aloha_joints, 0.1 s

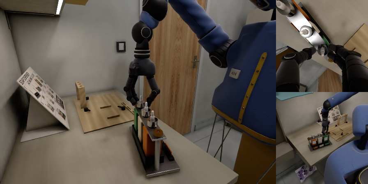R joints 140 15 -129 120 -47 31 -130, 617 -10 173, 0 0 -100, 77 -64 0, 37, tips 0 -30 176, 15 29 178, -15 29 178. Torso joints 557. Base. Camera 733 552 401, -17 -93 -31, -98 18 0
[2.447, 0.268, -2.250, 2.103, -0.818, 0.533, -2.269, 0.24, 0.000, -0.030, 0.176, 0.015, 0.029, 0.178, -0.015, 0.029, 0.178, 0.557, 0.000, 0.000, 0.000]

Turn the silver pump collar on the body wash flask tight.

[2.471, 0.252, -2.282, 2.109, -0.778, 0.534, -2.669, 0.24, 0.000, -0.031, 0.176, 0.015, 0.028, 0.178, -0.015, 0.029, 0.178, 0.556, 0.000, 0.000, 0.000]
